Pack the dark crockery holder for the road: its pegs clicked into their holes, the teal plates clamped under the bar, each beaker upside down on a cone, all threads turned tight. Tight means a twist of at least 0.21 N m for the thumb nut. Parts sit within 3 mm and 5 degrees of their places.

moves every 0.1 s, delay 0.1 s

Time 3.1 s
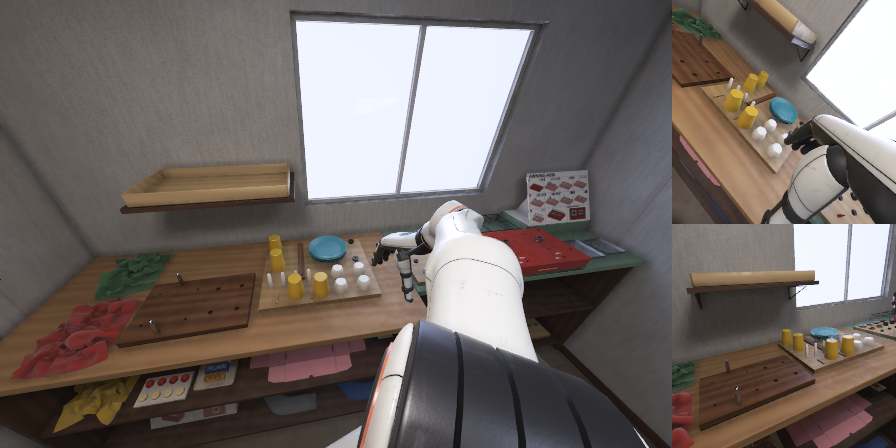C532 R545629376500600500459500591136t521485675i530648677m506649678r482650673l460647646e517541259 E475531

hold
B501503498
B505512492
B510524484
B515536477
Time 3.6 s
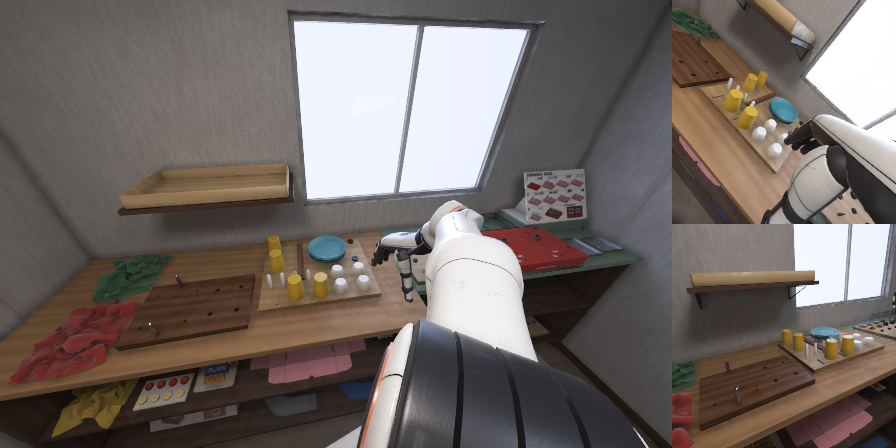C532 R544629376500600500459500591136t521484675i530648677m506649678r482650673l460647646e518541259 E475531

B520545472
B523552466
B525556463
B526557462
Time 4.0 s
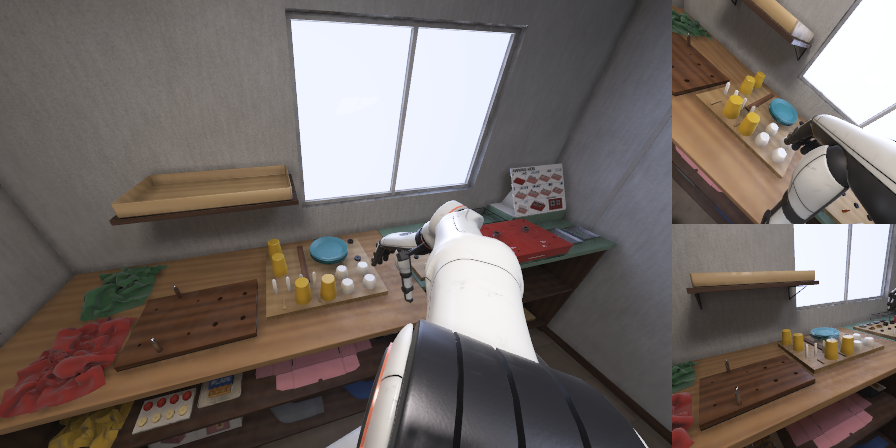C532 R544629376500600500459500591136t521484675i530648677m506649678r482650673l460647646e521541259 E475531

B525556463
B524553465
B521548468
B517539474
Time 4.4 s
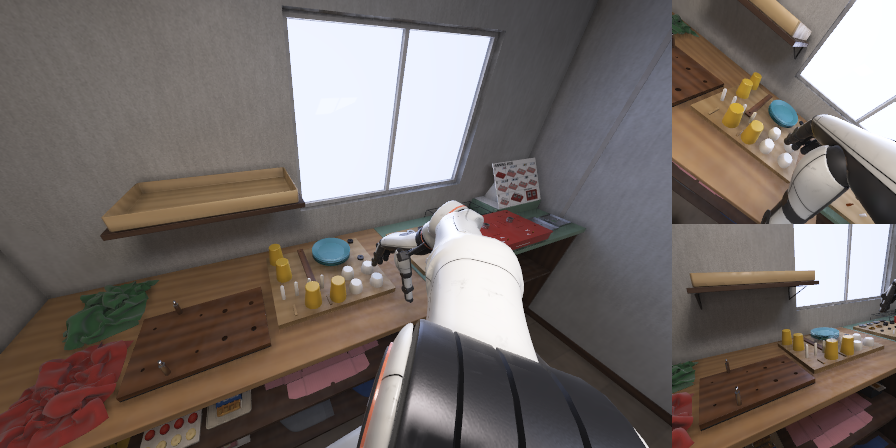C532 R545629376500600500459500591136t521484675i530648677m506649678r482650673l460647646e521541259 E475531

B512529481
B507518488
hold
hold
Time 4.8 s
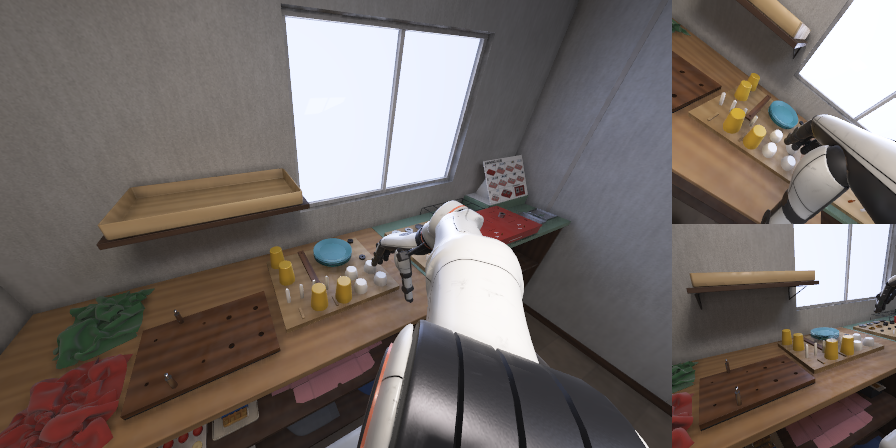C532 R545629376501600500459500591136t521484675i530648677m506649678r482650673l460647646e519541259 E475531

hold
hold
hold
E512509
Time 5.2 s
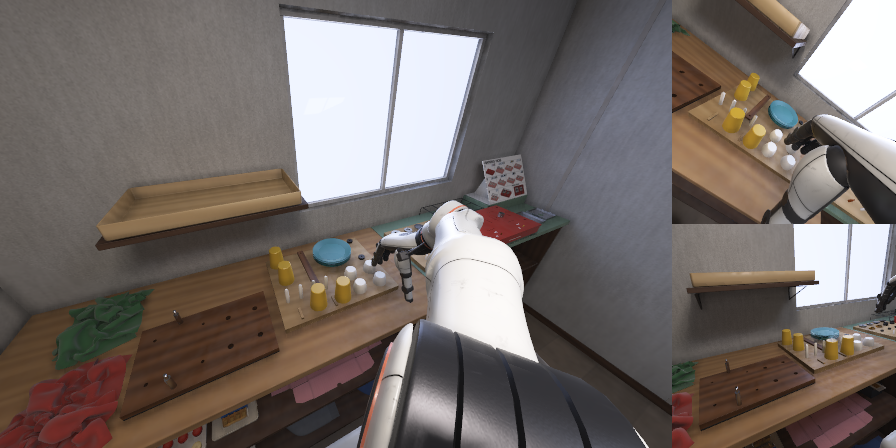C532 R545629376500600500459500591136t521484675i530648677m506649678r482650673l460647646e517541259 E475531

E535528
E558547
E565553
E550540
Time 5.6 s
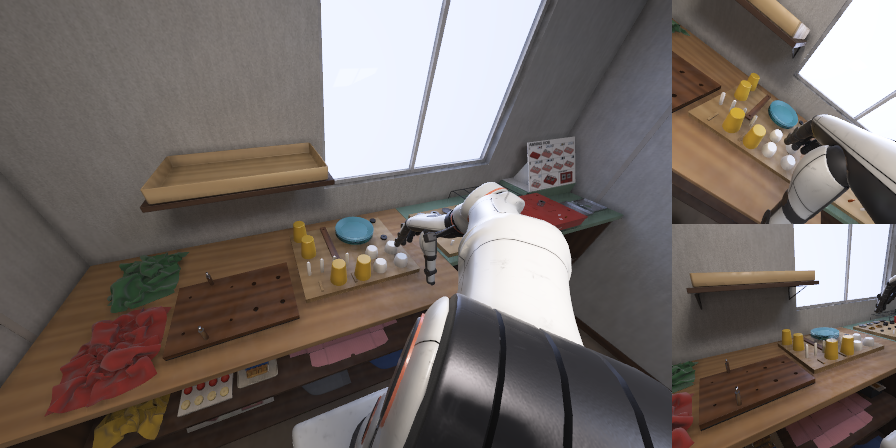C539 R567626368500600500473500596136t521484675i530648677m506649678r482650673l460647646e522539257 E484538

hold
hold
hold
hold
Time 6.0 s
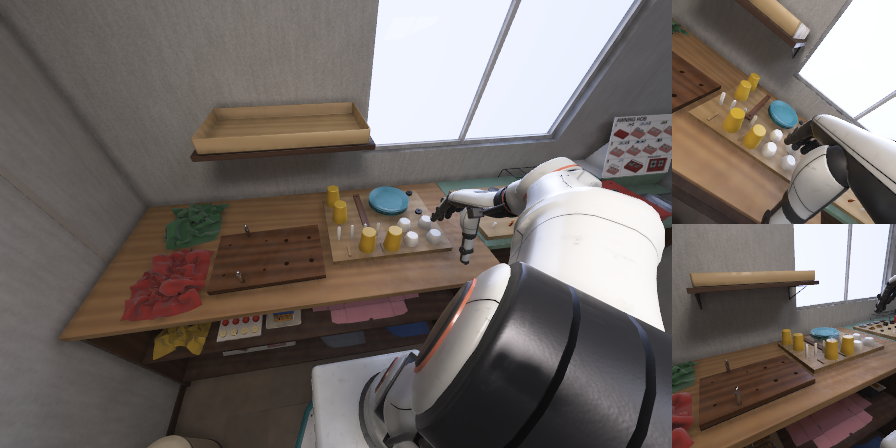C545 R585624359500600500487500599136t521484675i530648677m506649678r482650673l460647646e526536254 E492545

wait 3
Ri499500500m500495500
Ri496500500m500466495r500478502l501493503
Ri494500500m501428470r500439488l503462509
Ri493500499m502427443r503412448l509419487
Rm503454440r504434425l509418448
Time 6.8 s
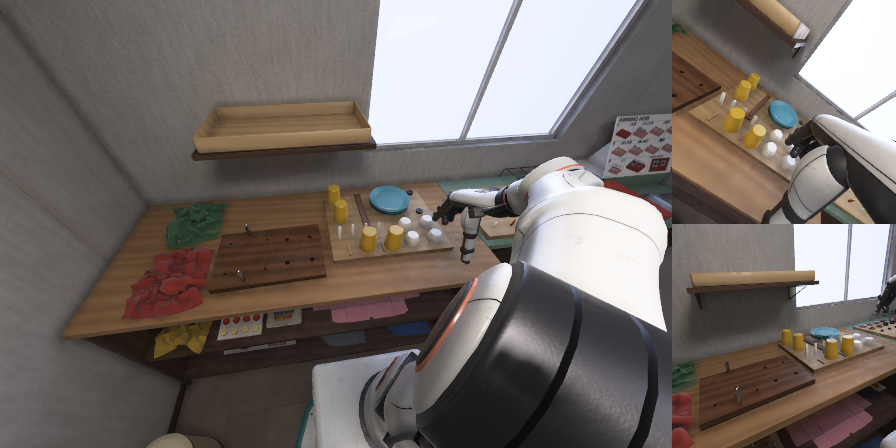C545 R585624359500600500487500599123t521485675i526648677m506610671r482622673l461634651e526536254 E492545

Rm502483464r503472442l506452435
R500500500m501496487l502490457
Rm500498492r500500496l501501486
Rt500501500i499500500r500501494l500501493
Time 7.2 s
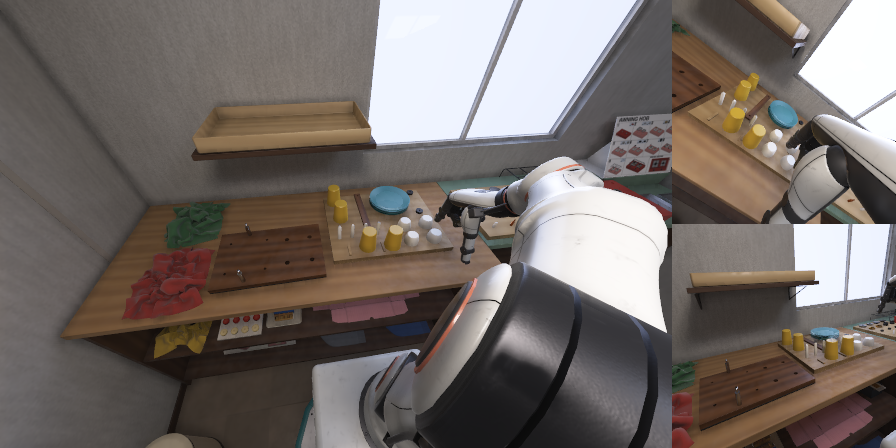C545 R585624359500600500487500599097t521484675i522643678m509562612r486556600l470554592e525536254 E492545

R499504507500497499500t500507501i500495500l500501495
R497510516501494499500t500512501i500490500
R496518527502489498500t500516501i500489500
R495524537503486497500t500513500i500490499
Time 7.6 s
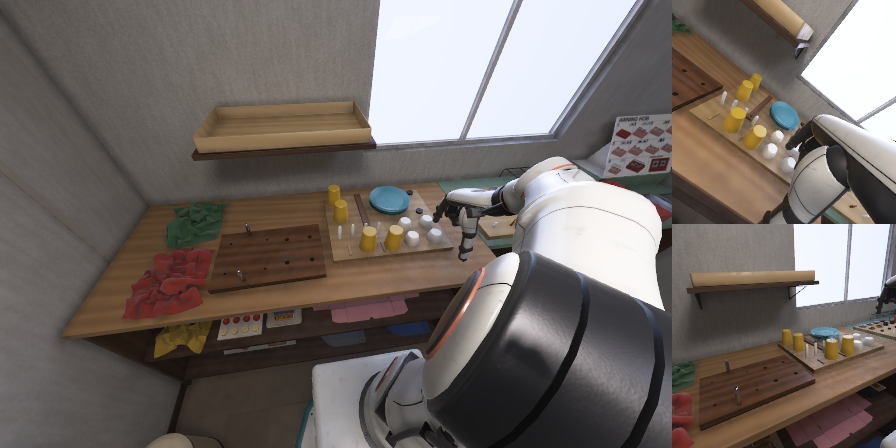C545 R585626362501600500483500598087t522491676i521637678m508562606r486557594l469555585e528536257 E492545

R493525543503484497500t500513500i500489500
R493522544504483496500t500513500i500488500
R493521546504483497500t500513500i500494500
R493521546504484497500t500508500i500492500m500500499r500500499l501500499
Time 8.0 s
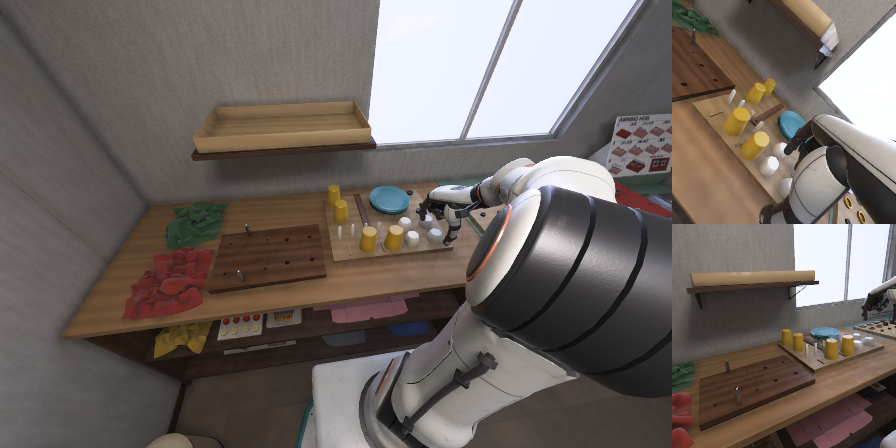C545 R583636380505600504460499591062t522509677i521622678m508562606r486557594l469555585e540536272 E492545

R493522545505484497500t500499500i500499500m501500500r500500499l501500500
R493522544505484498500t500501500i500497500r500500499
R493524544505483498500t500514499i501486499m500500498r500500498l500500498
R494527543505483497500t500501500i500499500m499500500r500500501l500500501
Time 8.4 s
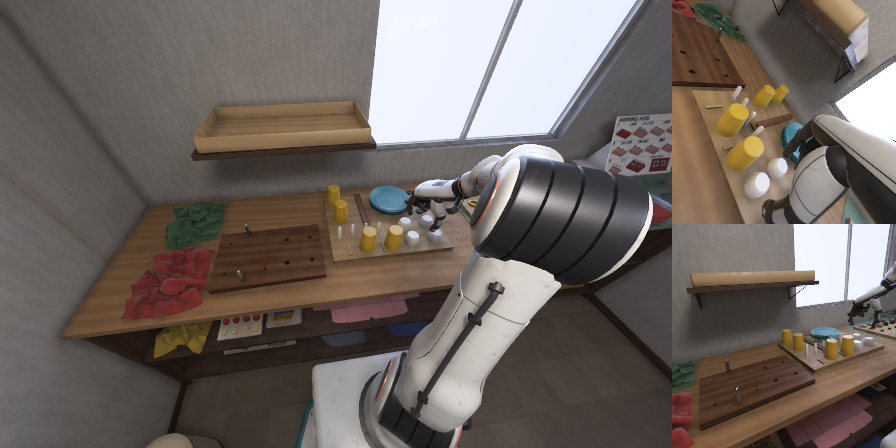C545 R580646400508599509438498579054t522515677i521617678m509562605r486557593l470555585e551541291 E492545

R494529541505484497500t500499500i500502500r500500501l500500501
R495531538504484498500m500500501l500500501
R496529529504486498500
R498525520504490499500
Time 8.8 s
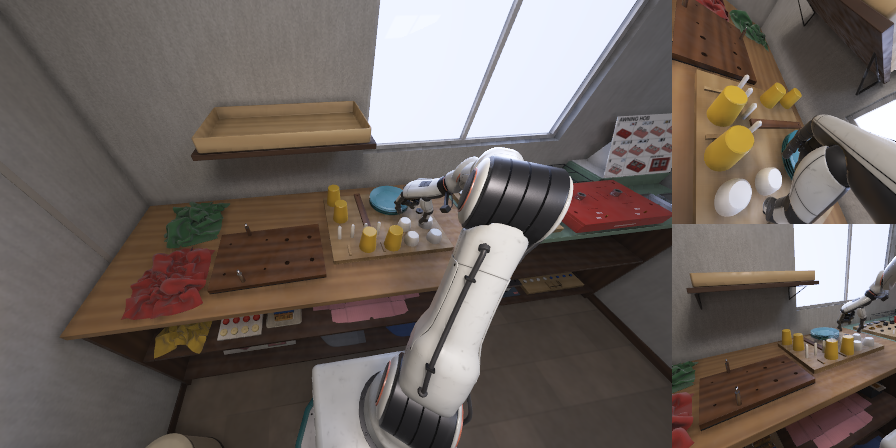C545 R578658418508599515420498561050t522518677i522615678m508562605r486557594l470555585e559552310 E492545

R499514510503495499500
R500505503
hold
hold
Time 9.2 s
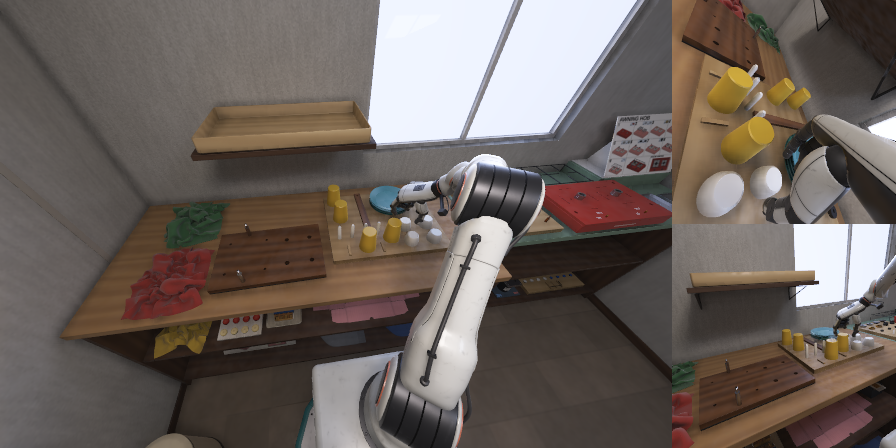C545 R577666424508598518415497553050t522517676i522615678m509562605r486557594l469556585e561557316 E492545

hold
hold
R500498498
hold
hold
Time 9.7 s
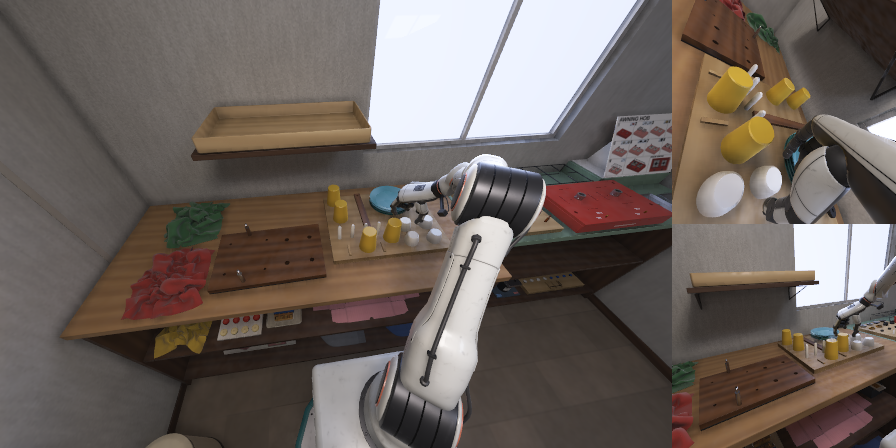C545 R578666424508598519415497553050t522517676i522615678m509562605r486557594l469556585e561557316 E492545

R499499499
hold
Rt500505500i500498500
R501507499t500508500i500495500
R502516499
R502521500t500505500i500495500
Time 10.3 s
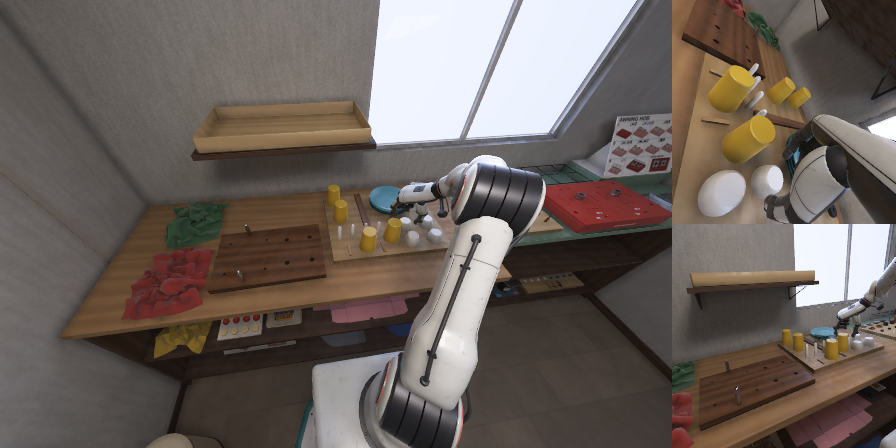C545 R578668424509598519415497553043t522523676i522612678m509562605r486557594l469556585e561557317 E492545

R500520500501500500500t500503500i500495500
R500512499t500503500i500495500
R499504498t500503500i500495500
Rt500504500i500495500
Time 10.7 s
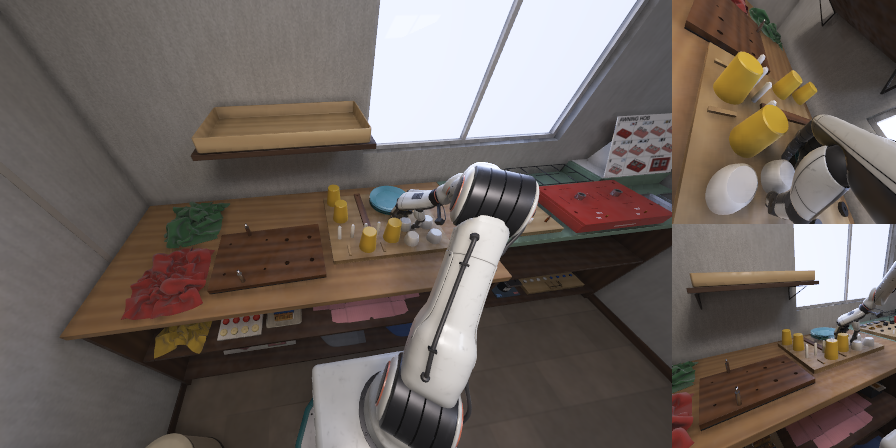C545 R578675424508598519415497553036t522527677i522606678m509562605r486557594l469556585e563561319 E492545

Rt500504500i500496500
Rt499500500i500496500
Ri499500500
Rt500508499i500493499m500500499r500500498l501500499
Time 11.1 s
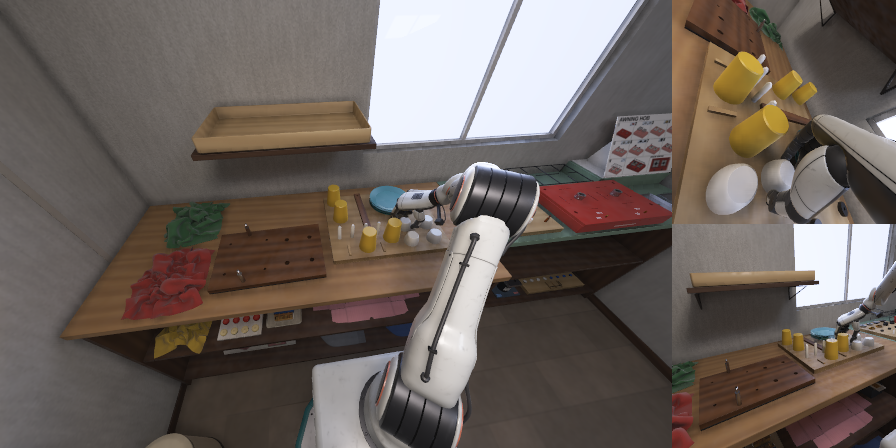C545 R578675424508598519415497553032t521529677i522603678m509562605r486557594l469556585e563560319 E492545

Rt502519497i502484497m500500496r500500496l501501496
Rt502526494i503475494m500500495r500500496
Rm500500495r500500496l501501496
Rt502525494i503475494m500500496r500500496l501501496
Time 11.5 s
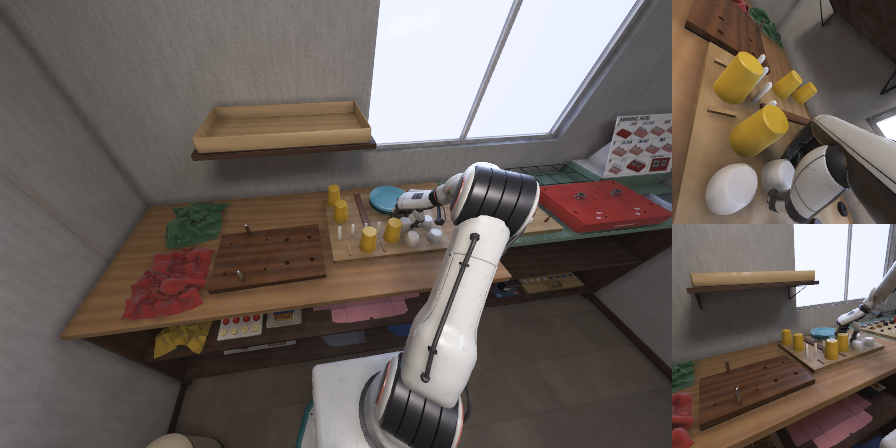C545 R578675424508598519415497553029t521532676i522601678m509562601r486557590l470556581e563560319 E492545

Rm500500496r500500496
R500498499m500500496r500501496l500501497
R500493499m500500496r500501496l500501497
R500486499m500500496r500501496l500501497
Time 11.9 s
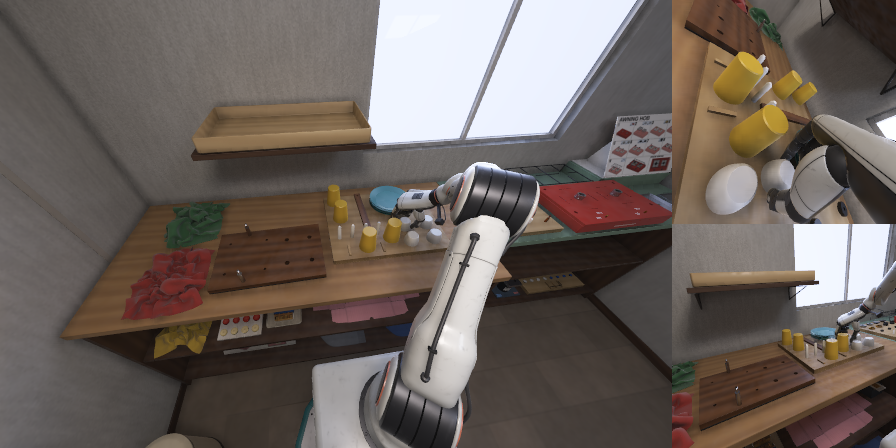C545 R578675424508598519415497553029t521532676i522601678m509562595r486557585l470558577e563560319 E492545

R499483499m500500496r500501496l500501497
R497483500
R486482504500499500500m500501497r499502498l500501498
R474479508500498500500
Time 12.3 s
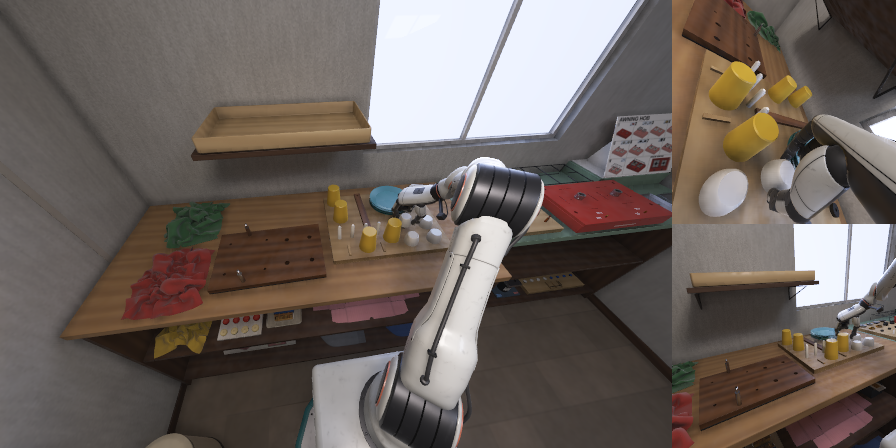C545 R577668425508598520415497553029t521532676i522601678m509562591r486558581l469559573e562558317 E492545

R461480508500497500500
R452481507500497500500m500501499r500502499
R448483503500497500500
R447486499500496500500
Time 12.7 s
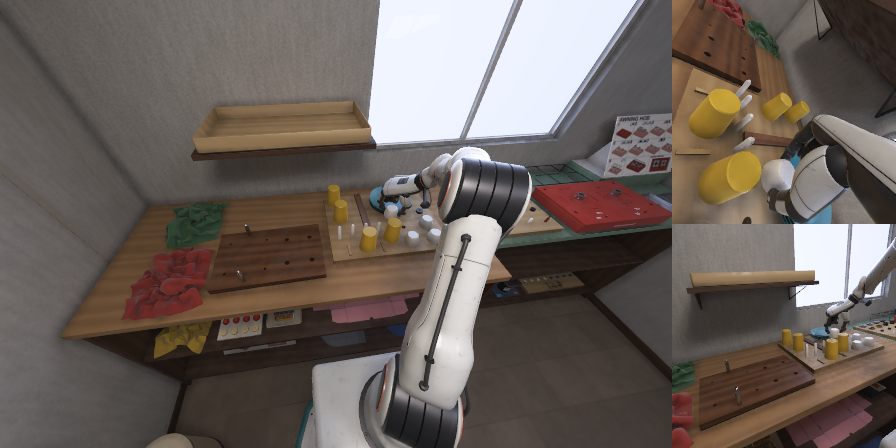C545 R560660429508598520413497549029t521532676i522601678m509563589r486560580l469560573e555555316 E492545

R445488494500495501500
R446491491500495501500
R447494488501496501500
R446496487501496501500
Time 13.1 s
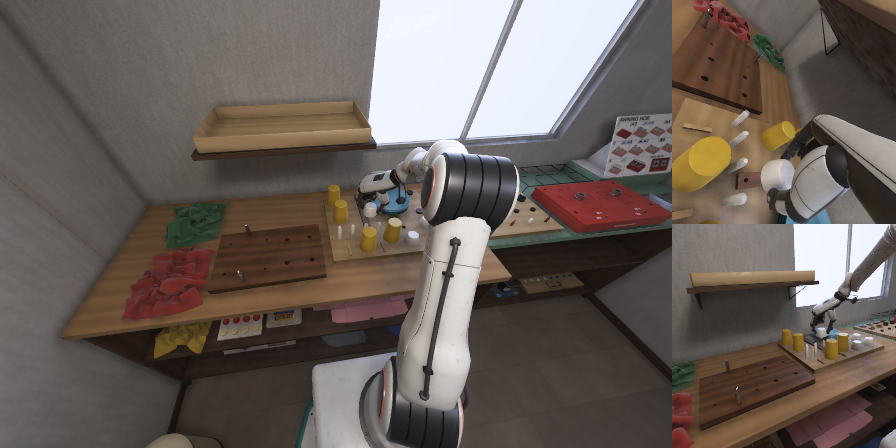C545 R536656427507598520410497543030t521532676i522601678m509564589r486561580l469560572e546551312 E492545

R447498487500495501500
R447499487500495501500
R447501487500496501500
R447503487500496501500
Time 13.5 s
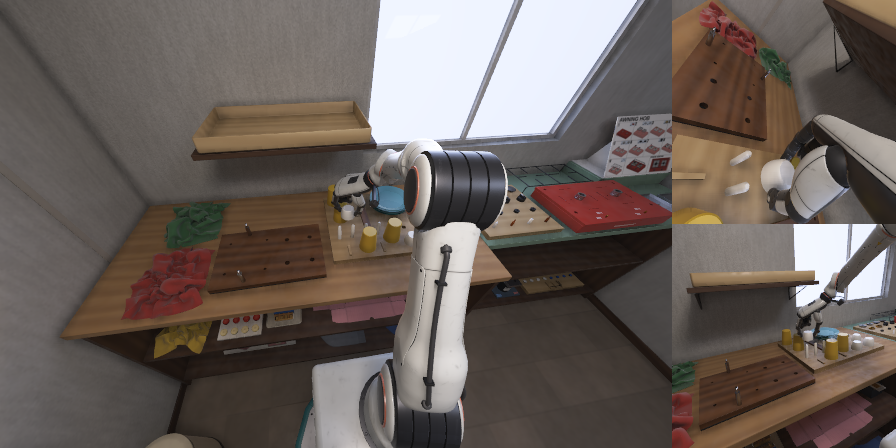C545 R512655422505598521407497537030t521532676i522601678m509564589r486561580l469560572e538547308 E492545

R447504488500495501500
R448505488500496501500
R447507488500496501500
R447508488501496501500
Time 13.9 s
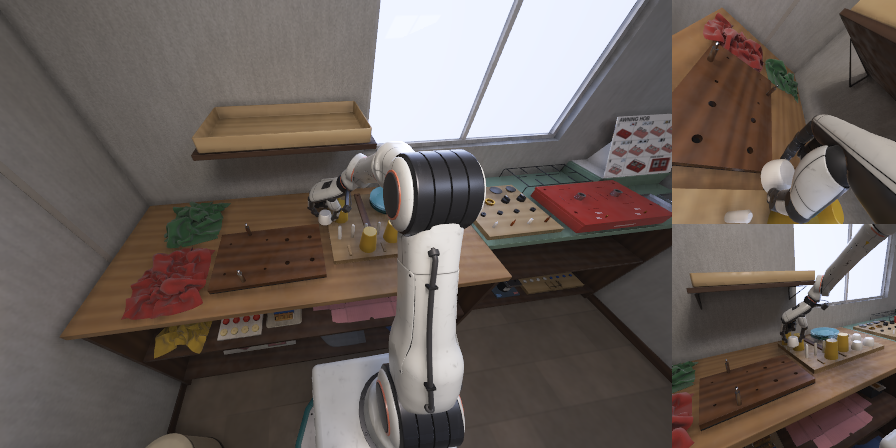C545 R489658417504598520405497532030t521532676i522601678m509564589r486561580l469560572e531547307 E492545

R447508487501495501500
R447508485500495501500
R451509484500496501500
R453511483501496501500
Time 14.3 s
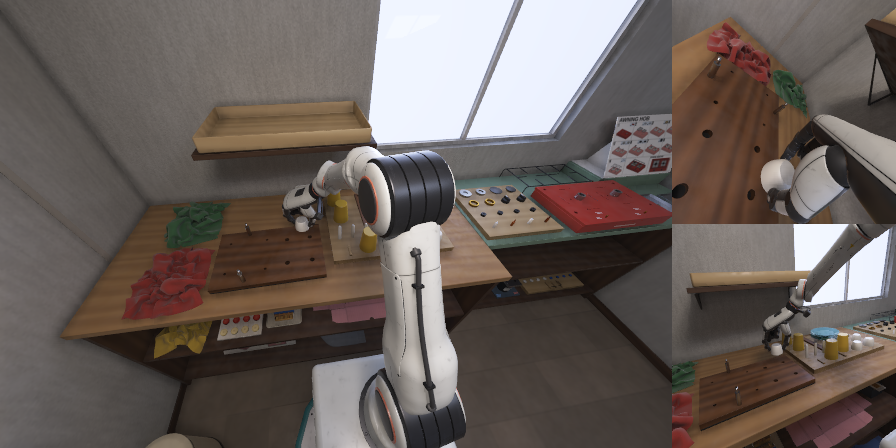C545 R466662412503598520403498525030t521532676i522601678m509564589r486561580l469560572e523548308 E492545

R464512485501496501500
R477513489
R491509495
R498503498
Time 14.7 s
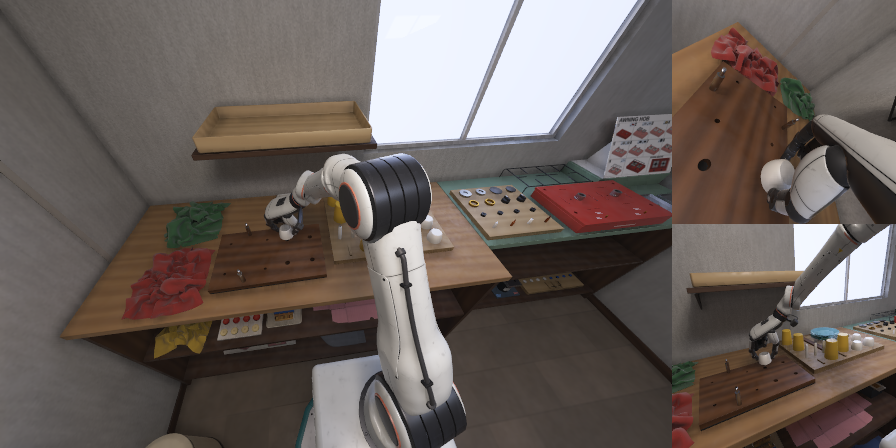C545 R452668406502598521402498521030t521532676i522601678m509564589r486561580l469560572e517550309 E492545

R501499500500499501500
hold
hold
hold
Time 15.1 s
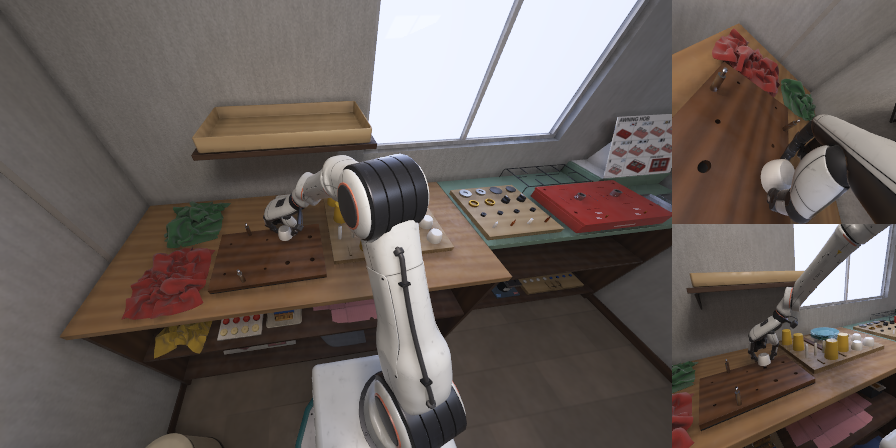C545 R451668406502598521402497521030t521532676i522601678m509564589r486561580l469560572e517550310 E492545

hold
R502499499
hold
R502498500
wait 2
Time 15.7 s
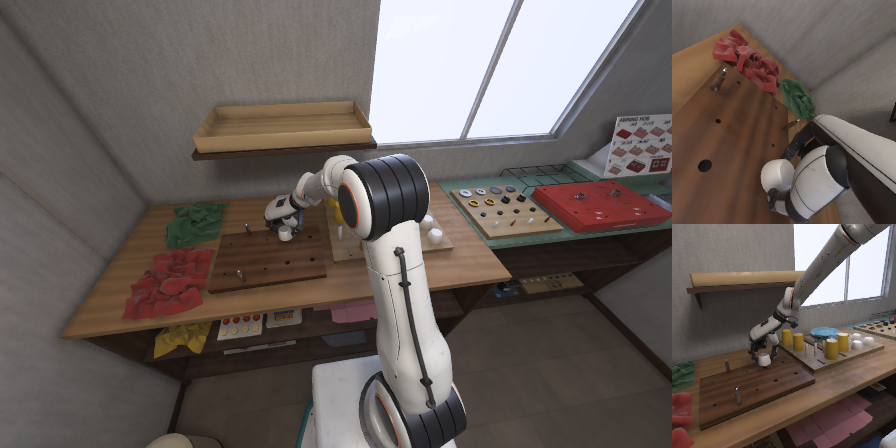C545 R451668406501598521402497521030t521532676i522601678m509564589r486561580l469560572e517550310 E492545

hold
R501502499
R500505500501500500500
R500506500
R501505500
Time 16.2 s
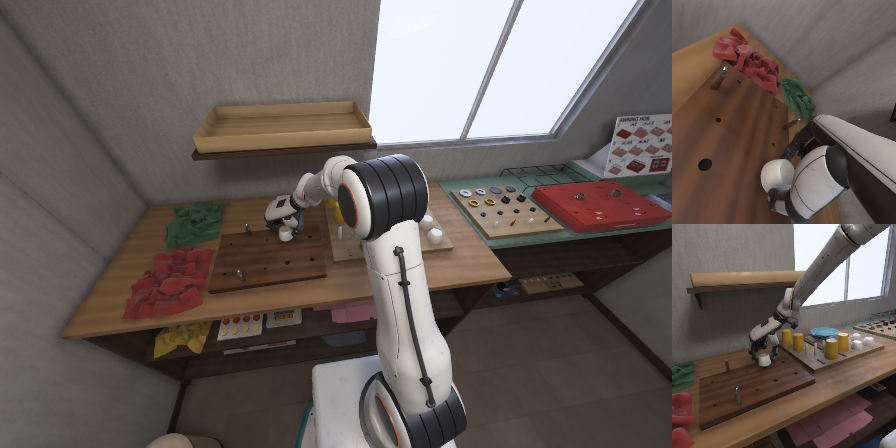C545 R451669407501598521402497521030t521532676i522601678m509564589r486561580l469560572e517551311 E492545

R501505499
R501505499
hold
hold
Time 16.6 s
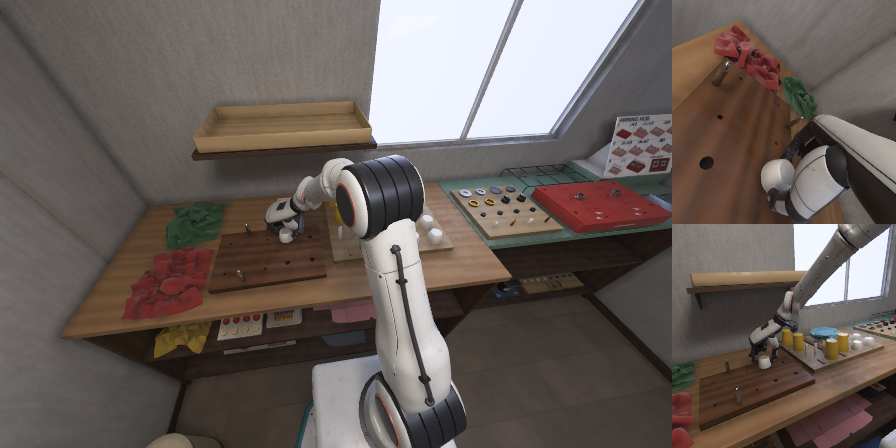C545 R451672407501598522402497521029t521532676i522601678m509564589r486561580l469560572e516552312 E492545

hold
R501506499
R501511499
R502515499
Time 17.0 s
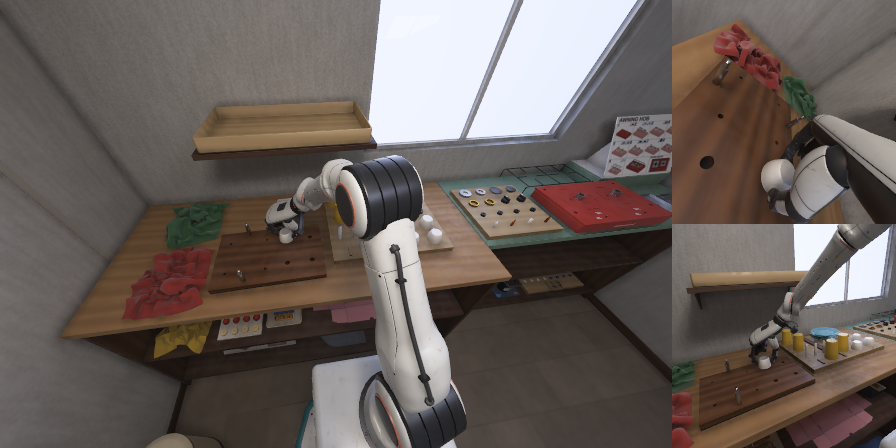C545 R451673407501598522402497521029t521532676i522601678m509564589r486561580l469560572e516552312 E492545

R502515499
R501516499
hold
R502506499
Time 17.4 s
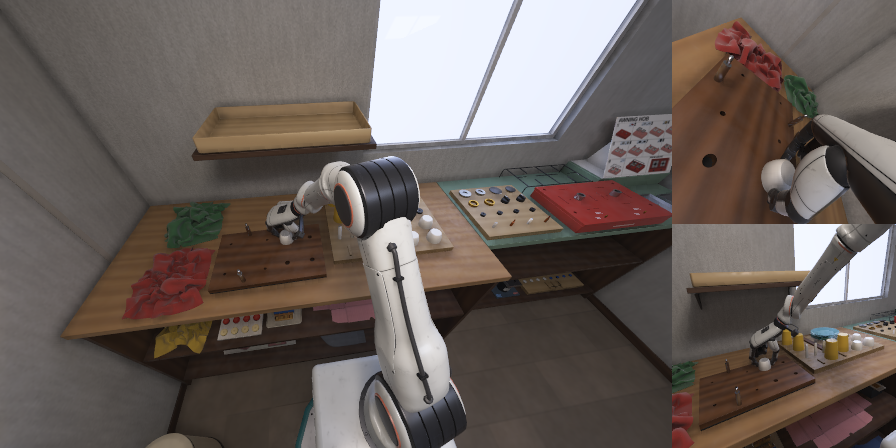C545 R451676408501597522402496521030t521531676i522601678m509564589r486561580l469560572e515553314 E492545

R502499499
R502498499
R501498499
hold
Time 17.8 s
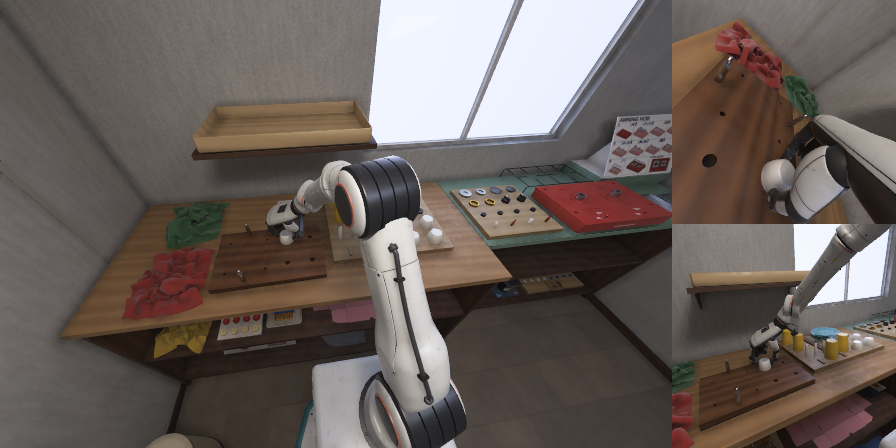C545 R451675407501598522402497521030t521531676i522601678m509564589r486561580l469560572e516553313 E492545

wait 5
R501497499t501513498i501487498
Rt500501500i500499500
R502496499t500499500i500501500
R502495499t500499500i500501500
R502487499t500498500i500502500
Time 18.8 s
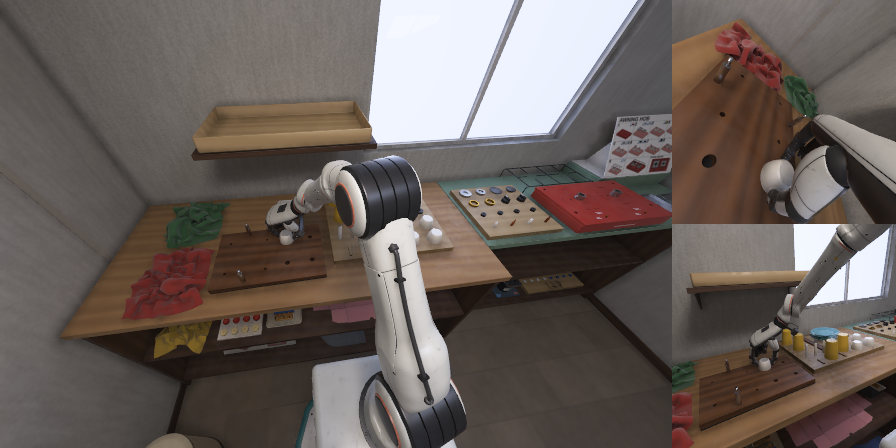C545 R451674407501598522402497521032t521530677i522603678m509564589r486561580l469560572e516552313 E492545

R504479499t500497500i500502500
R514472501500501500500t500491500i500508500m500499506r500497504l501497503
R525472503500501500500t500489500i499511500m500499508r500495505l500498504
R537475504501501500500m500499508r500499507l501497508
